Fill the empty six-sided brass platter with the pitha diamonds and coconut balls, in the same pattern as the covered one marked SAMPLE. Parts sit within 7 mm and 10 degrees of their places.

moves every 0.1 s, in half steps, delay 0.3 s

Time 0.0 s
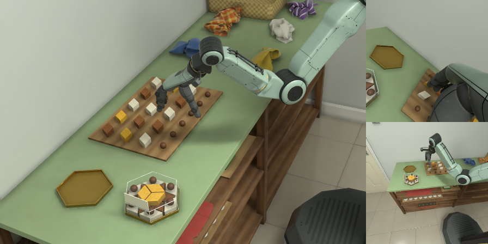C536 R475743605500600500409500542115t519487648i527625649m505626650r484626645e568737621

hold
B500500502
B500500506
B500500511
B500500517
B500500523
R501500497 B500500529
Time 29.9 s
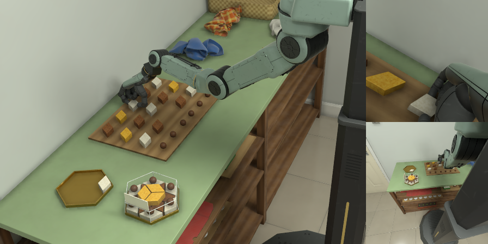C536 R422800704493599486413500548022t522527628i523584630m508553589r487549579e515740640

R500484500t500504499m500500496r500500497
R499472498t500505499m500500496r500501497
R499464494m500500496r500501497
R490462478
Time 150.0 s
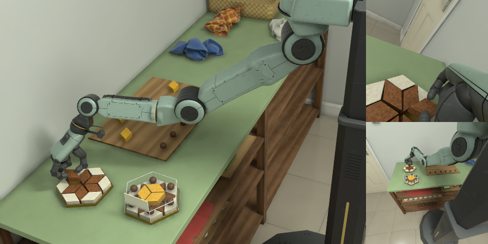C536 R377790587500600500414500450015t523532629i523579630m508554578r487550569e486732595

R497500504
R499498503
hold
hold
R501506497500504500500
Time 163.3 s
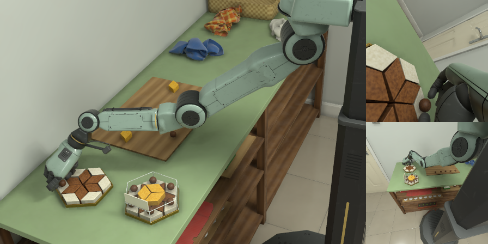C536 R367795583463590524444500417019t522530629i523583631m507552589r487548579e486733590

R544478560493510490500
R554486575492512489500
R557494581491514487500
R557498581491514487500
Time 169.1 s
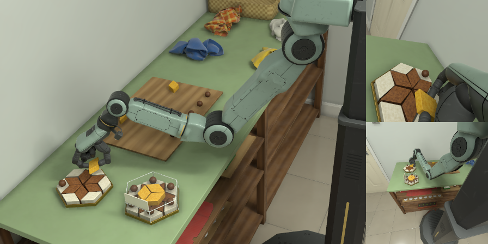C536 R396787591501600500401501490016t523531628i523580630m508554576r486552568e507755590

R497500490499504503500
hold
hold
hold
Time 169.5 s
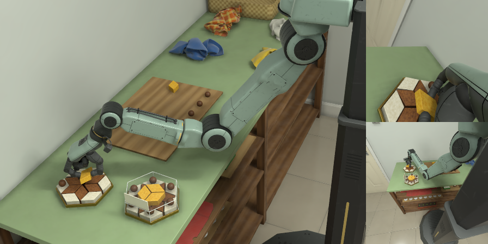C536 R392787580501600500400501499016t523531628i523580630m508554576r486552568e505753584

hold
hold
R499500503
R500500504
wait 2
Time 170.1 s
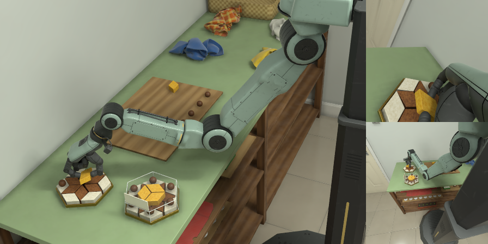C536 R392787579499600500400499500016t523531628i523580630m508554576r486552568e505754584

hold
R502520499
R502538499
R502538499
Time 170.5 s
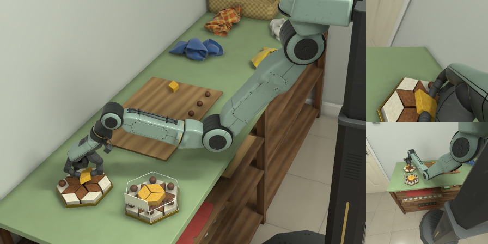C536 R392787580499600500400499500016t523531628i523580630m508554576r486552568e505754584

R500526500500502500500
R500520500
R500512500500500500500
R500506500
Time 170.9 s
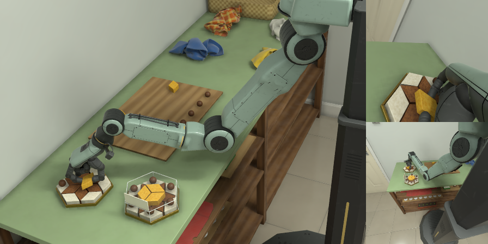C536 R392794580500600500400500500016t523531628i523580630m508554576r486552568e506755584

hold
hold
hold
hold
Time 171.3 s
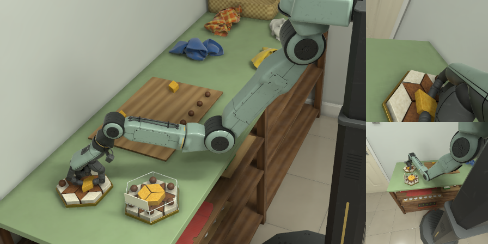C536 R392797580500600500400500501016t523532628i523580630m508554576r486552568e507755584

R501500497
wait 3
Rt500502500i500498500
Rt501500500i500499500
Rt500499500i500501500
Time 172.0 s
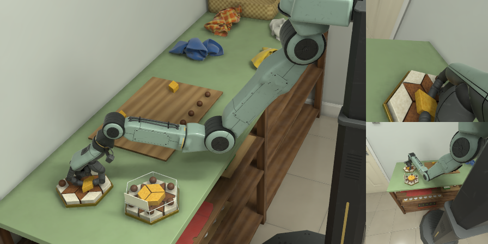C536 R392796580500600500400500501016t523532628i523580630m508554576r486552568e507755584

hold
Rt500498500i500501500
Rt500498500i500501500
Rt499494500i499505499m500500501r500500501
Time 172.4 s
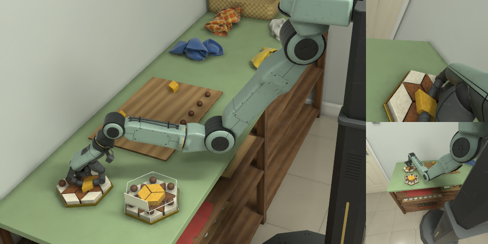C536 R392796580500600500400500501018t523531628i523581630m508554576r486552568e507755584

Rt499494500i499508499m500499506r500498505
Ri499506500m500500507r500499506
Rt500499500i500502500m500500507r500499506
R499496503m500500507r501499506
R499490503i500499500m500499506r501498505
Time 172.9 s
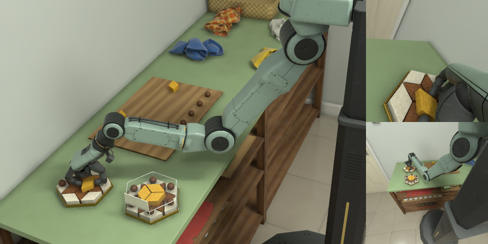C536 R392797580500600500400500501026t522525628i522586630m508553578r486551569e507755584

R500482500r500498504
R501474497r500499502
R502468512500502500500t500501500
R506466540500506500500t500503500i500498500m500500499r500500499
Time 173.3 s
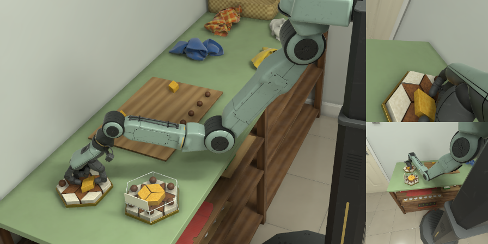C536 R392795580500600500400500501027t522524628i522588630m508552589r487549578e507755584

R512472569500508500500t500501500i500499500m500500501r500500501
R515482592500512500500m500500501
R518490604499514498500r500500501
R519496606499514498500
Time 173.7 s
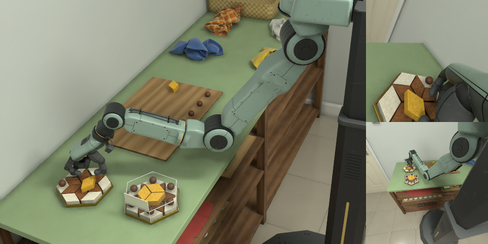C536 R393788586499600500400499504025t522526628i522587630m508552589r487548579e506755585

R519498606502514499500
R520500605502514499500
R519500606500514500500
R519500606500514500500
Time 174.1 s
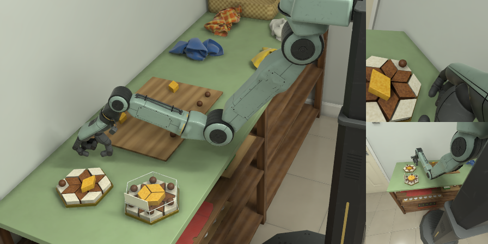C536 R396786605500600499401500513025t522525628i522587630m508552590r487548580e508755594

R519498608502514499500
R519498608502514499500
R519500608500514500500
R519500606501514502500
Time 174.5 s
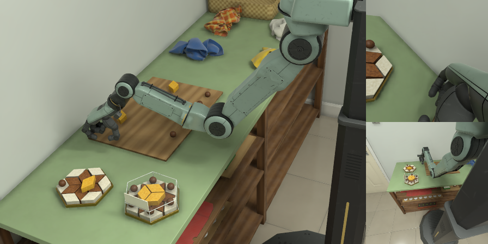C536 R401786632500600499403500525025t522525628i522587630m508552590r487548580e509755603

R519502606503514501500
R519502606502514499500
R517506600502514499500
R514508588503514501500
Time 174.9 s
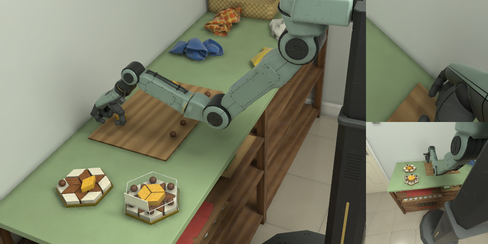C536 R405786653500600499406500534025t522525628i522587630m508552590r487548580e510752612

R513512570501512502500
R510512547501510502500
R504510525502508499500
R501504511
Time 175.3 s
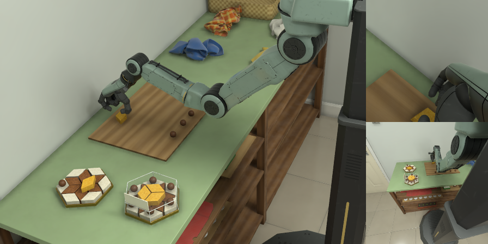C536 R409788677500600500410500544025t522525628i522587630m508552590r487548580e509747622

hold
hold
hold
R501514497
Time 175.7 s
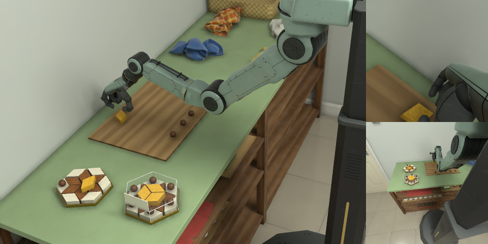C536 R410790683501600500412501548025t522525628i522587630m508552590r487548580e509745625

R503530496
R503536496
R501534497
R499524498
R500514500
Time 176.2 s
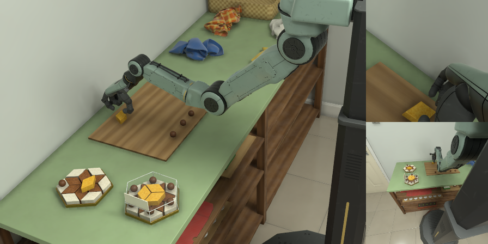C536 R410792682500600500412500548025t522525628i522587630m508552590r487548580e509746624

hold
hold
hold
hold
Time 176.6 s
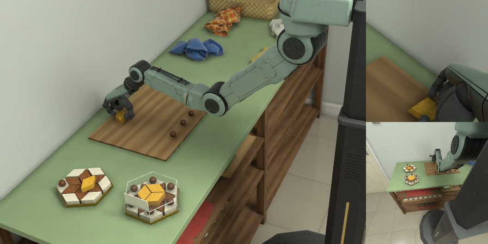C536 R410798682501600500412500548025t522525628i522587630m508552590r487548580e510747624

hold
Rt500501500i500499500
Rt500505501i500496501
hold
R501500502t500504500i500495500
Rt500498499i500499499
Rt500500499i500498499m500500498r500500498
Rt501502499i501497499m500499496r500500496
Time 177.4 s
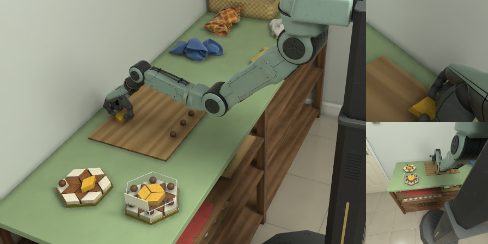C536 R410799682500600500412500548020t522529629i522584631m508552590r487548580e510747624

Rt501504499
R502498499i500496499m500500496r500500496
R502492499t500503499i500496499m500500496r500500497
R500484500m500500496r500500497
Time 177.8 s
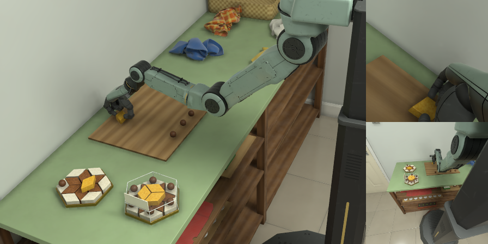C536 R410799682500600500412500548020t522528628i523582630m508552588r487548578e510747624

R500472500t500503499m500500496r500501497
R499462498501500502500r500501497
R495454482501498502500m500501497r500501497
R489452463500494500500
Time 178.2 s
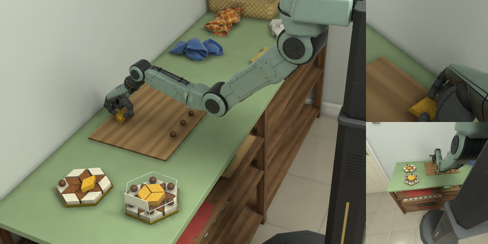C536 R410797682500600500412500548018t523530628i523581630m508552582r487548574e510747624

R481458435499490498500m500501498r500501498
R475468416499488498500
R472482406500486500500
R471490404500486500500t500503499i501496499
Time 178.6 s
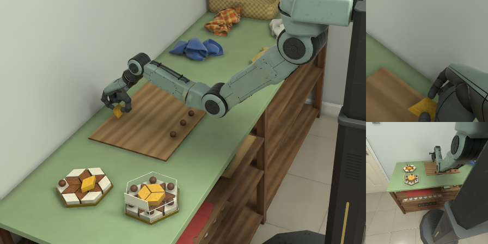C536 R410789679499600501412499547017t523530628i523581630m508552579r487550570e510747622

R473496403497486499500
R473500403497486499500
R472500402500488500500
R472500402500488500500
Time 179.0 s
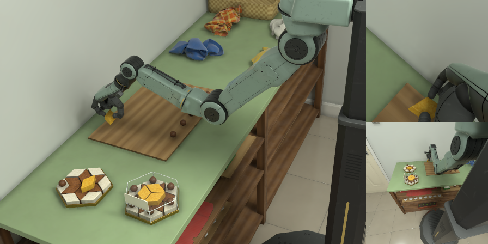C536 R403782658500600501407499537017t523531628i523581630m508553578r487550569e507750614

R471500400498486501500
R472500402498486501500
R473500403499486498500
R473498403500486500500
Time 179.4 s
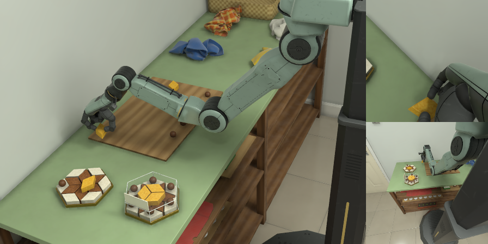C536 R397782636500600501404500528016t523531629i523580630m508553578r487550569e505751605

R472498402500488500500
R472500402498488501500
R472502402498486501500
R474504405500486500500
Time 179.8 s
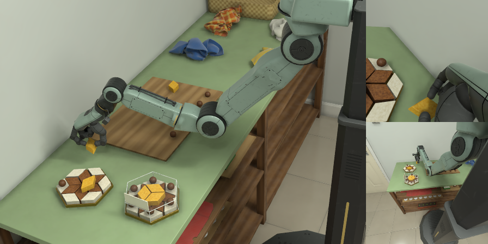C536 R391782614500600501402500518016t523531628i524580630m508553578r487550569e502750597

R474504414500486500500
R478506426498488501500
R486508449498490501500
R491506466498492501500
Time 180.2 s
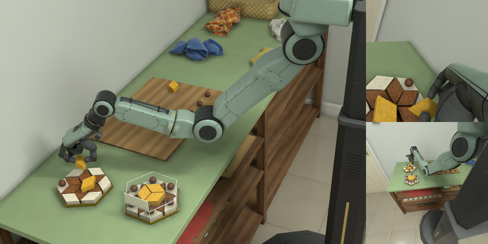C536 R385783592500600501400500508016t523531628i524580630m508553578r487550569e498747588

R496504484
R499502494
hold
hold
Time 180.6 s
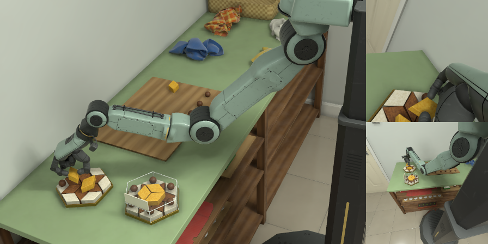C536 R381785579500600500400500499016t523531628i524580630m508553578r487550569e495745584

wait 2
R501498502
R500498504
hold
R501500502
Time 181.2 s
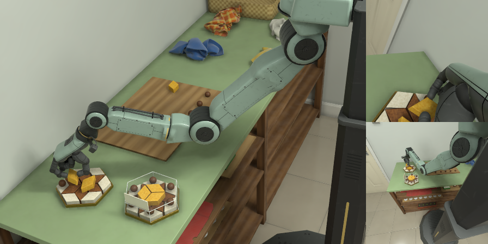C536 R381785578500600500400500499016t523531628i524580630m508553578r487550569e495745584

hold
hold
R500510500
R502522499
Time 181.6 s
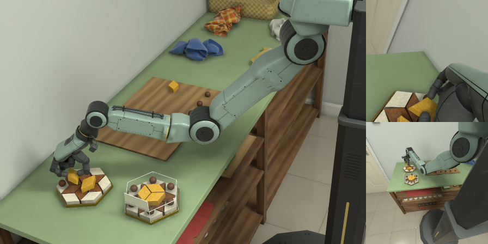C536 R381785579500600500400500499016t523531628i524580630m508553578r487550569e495745584

R503524501
R500518500
R500514500501500502500
R500512500
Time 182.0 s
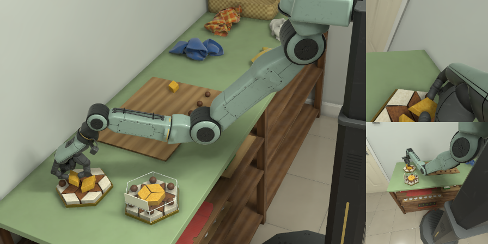C536 R381788579500600500400500499016t523531628i524580630m508553578r487550569e496745584

R502512499
R502510499
R500506500
R500502500
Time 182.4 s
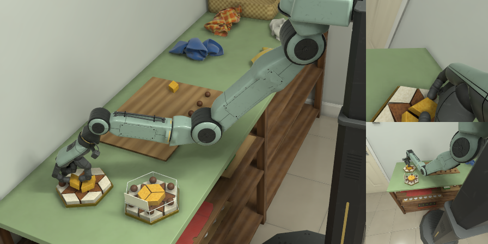C536 R381791579500600500400500499016t523531628i524580630m508553578r487550569e497746584

hold
hold
Rt500502500i500498500
Rt500501500i500499500
Rt500499500i500501500
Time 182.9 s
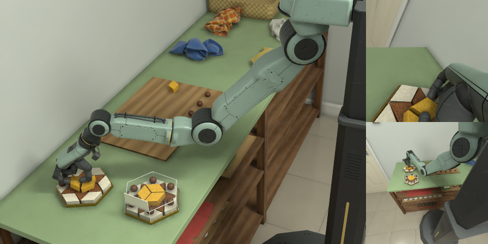C536 R381793579499600500400499499016t523531628i524580630m508553578r487550569e497747584

hold
Rt500498500i500502500
Rt500497500i500504500m500500503r500499503
Rt500495500i499506500m500499507r500499506
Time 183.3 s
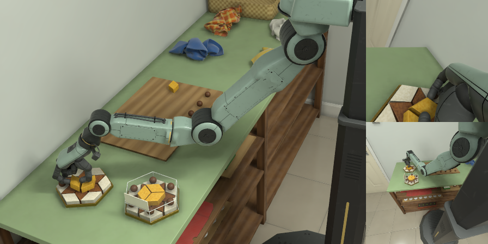C536 R381793579499600500400499499017t523531629i523580630m508553578r487550569e497747584

Rm500500507r500499507
Rm500500507r500499506
Rm500500505r500499504
R500498500r500500503
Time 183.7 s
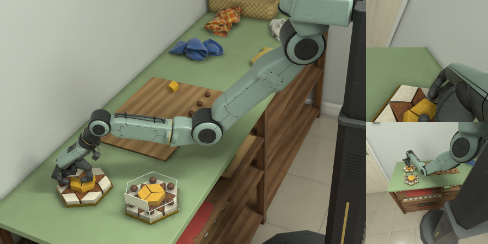C536 R381793579499600500400499499023t523526629i523586630m508552583r487549573e497747584

R500494500m500500502r500500502
R500486500
R500480500
R507478512499504498500
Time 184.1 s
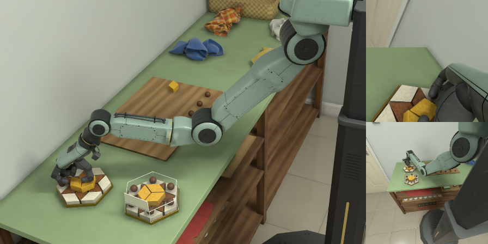C536 R381792579499600500400499499025t523525629i522587630m508552589r487549579e497746584

R517480532499514498500
R529486553497524499500
R537492569496532500500
R542494577496536500500
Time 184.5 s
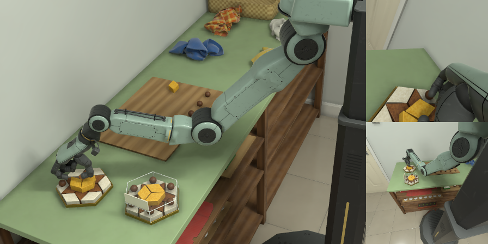C536 R382789580500600500400500500025t523525629i522587630m508552590r487548580e497746584

R542498577497536499500
R542500577497536499500
R542500577496538502500
R543502579496538502500
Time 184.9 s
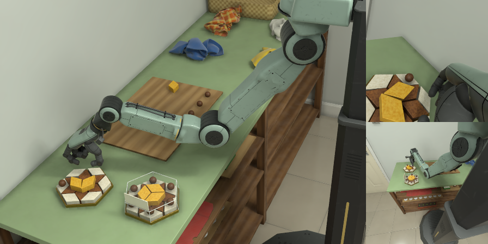C536 R391786596499600497404500527025t523525629i522587630m508552590r487548580e503752588

R543502579498536501500
R542500582498538501500
R544500581498538501500
R543500579498536501500
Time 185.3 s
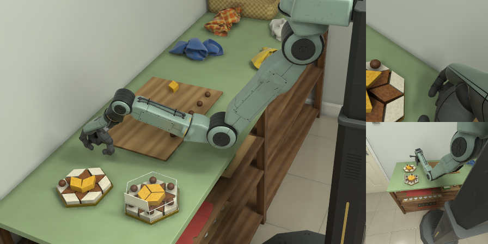C536 R400786613496600494415499553025t523525629i522587630m508552590r487548580e510757592

R543502579498536501500
R543500579498538501500
R542500577499538503500
R542500577497538504500
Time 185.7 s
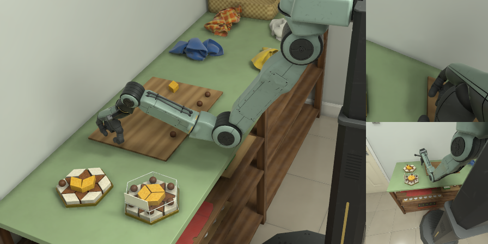C536 R409786631492599494434500575025t523525629i522587630m508552590r487548580e515760596

R542502577499536503500
R543502579499536503500
R542500577499538503500
R542500577499538503500
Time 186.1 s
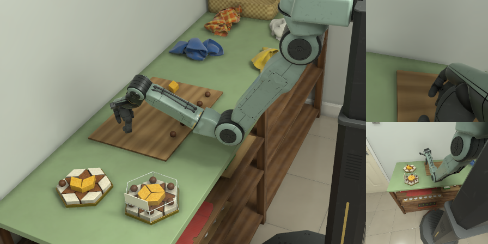C536 R419786649487599494458500591025t523525629i522587630m508552590r487548580e518761600

R542500577501536502500
R542500577502536504500
R542500577502538504500
R542500577502538504500
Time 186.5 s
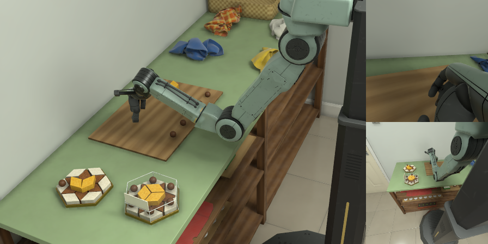C536 R428786667484599497486501599025t523525629i522587630m508552590r487548580e519761605

R542498577502536504500
R542500577502536504500
R542500577502538504500
R542500577502538504500
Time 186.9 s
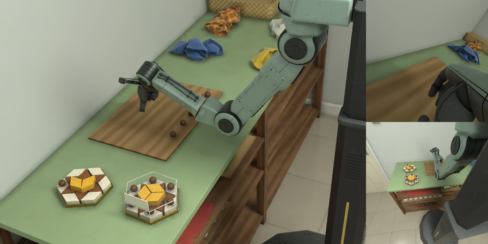C536 R437786684480598503515500599025t523525629i522587630m508552590r487548580e519759611

R542500577502536504500
R542500577504536503500
R542500577504538503500
R542502577504538503500
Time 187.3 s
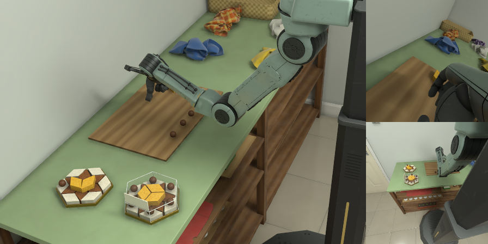C536 R447786702479597509542501591025t523525629i522587630m508552590r487548580e518755619

R542504577504536503500
R539506572504536503500
R534508563504538503500
R528512548503534501500
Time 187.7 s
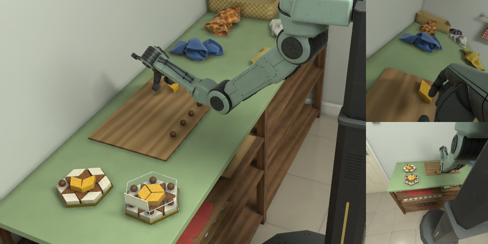C536 R456787720480597517566500575025t523525629i522587630m508552590r487548580e515748629

R520510532503526501500
R510506519503516501500
hold
hold
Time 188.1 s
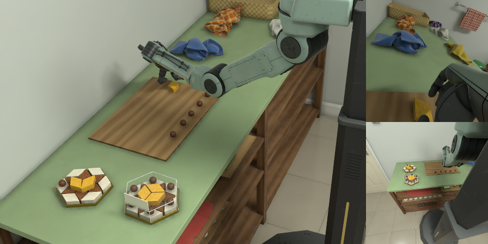C536 R463789733484596524584500555025t523525629i522587630m508552590r487548580e511738639

hold
R500500500
hold
R499502498
hold
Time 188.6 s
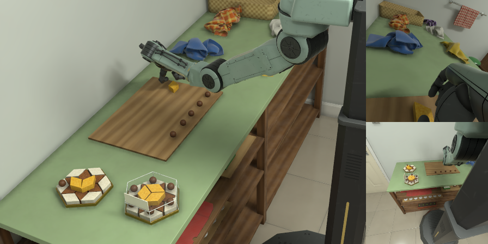C536 R464790735485596525586500551025t523525629i522587630m508552590r487548580e510734641

R498500496
hold
hold
R500514500
R503528501
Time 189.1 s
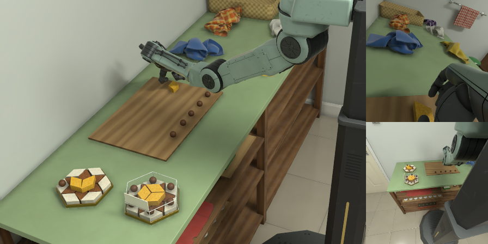C536 R464790735485596525586500551025t523525629i522587630m508552590r487548580e510734641

R503534501
R500532500
R499522498
R500510500
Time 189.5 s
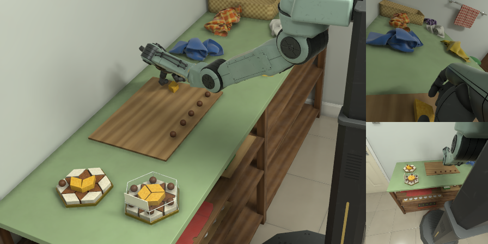C536 R464792735485596525586500551025t523525629i522587630m508552590r487548580e510734641

hold
R502500499
R502500499
hold
